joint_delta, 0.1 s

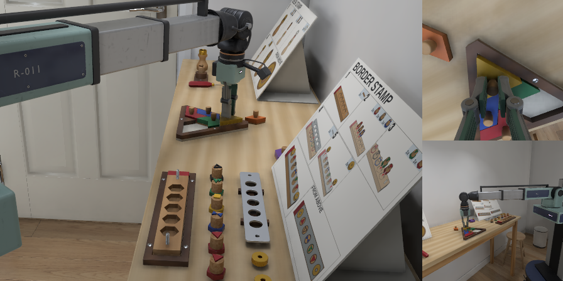R joints -4 89 162 162 0 -89 80, 833 53 48, 0 0 -100, -97 -24 0, 13. Torso joints 644. Base. Camera -107 -670 502, 70 58 -42, 65 -75 5

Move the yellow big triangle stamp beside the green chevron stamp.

R500494500500500506500487 B500500500
